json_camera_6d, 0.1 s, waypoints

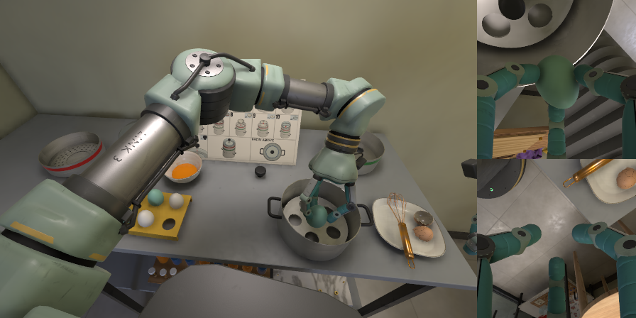R 414 144 349, 0 72 69, 98 -13 13, 36, tips 0 -26 146, 22 13 147, -22 13 147. L 179 118 472, -16 92 35, 83 31 -45, 37, tips 0 27 146, 23 -13 146, -22 -13 146. Base. Head 14 44. Camera 565, 0 -72 -70
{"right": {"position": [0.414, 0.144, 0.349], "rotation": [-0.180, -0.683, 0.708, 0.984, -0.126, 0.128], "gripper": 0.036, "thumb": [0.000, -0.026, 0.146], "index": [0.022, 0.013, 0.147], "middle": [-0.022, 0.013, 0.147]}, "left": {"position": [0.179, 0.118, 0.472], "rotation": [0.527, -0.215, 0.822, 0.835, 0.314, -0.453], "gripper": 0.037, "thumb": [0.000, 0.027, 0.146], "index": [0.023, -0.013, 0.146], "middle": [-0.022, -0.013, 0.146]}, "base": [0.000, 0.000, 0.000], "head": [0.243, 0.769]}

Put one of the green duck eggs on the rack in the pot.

{"right": {"position": [0.413, 0.143, 0.350], "rotation": [-0.172, -0.687, 0.706, 0.985, -0.126, 0.118], "gripper": 0.035, "thumb": [0.000, -0.025, 0.146], "index": [0.021, 0.013, 0.145], "middle": [-0.022, 0.013, 0.146]}, "left": {"position": [0.190, 0.122, 0.475], "rotation": [0.522, -0.223, 0.823, 0.839, 0.307, -0.449], "gripper": 0.024, "thumb": [0.000, 0.020, 0.143], "index": [0.011, -0.007, 0.142], "middle": [-0.012, -0.006, 0.141]}, "base": [0.000, 0.000, 0.000], "head": [0.260, 0.769]}
